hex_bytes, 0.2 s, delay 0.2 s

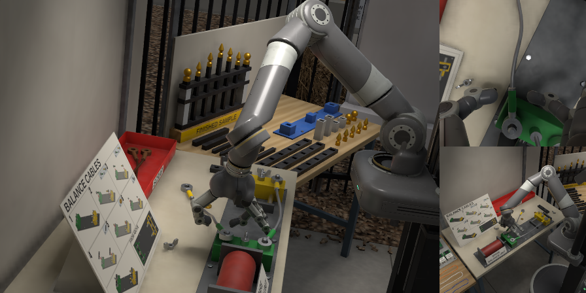R 110 842 1549, -12 97 20, 97 7 23, 48, tips 0 -37 157, 30 125 157, 0 34 160, -30 125 157. Camera 1751, 5 38 93, 99 -13 0

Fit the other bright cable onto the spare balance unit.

8BD7D9700746801AEEAE18008008008008008008008008008007DD82B
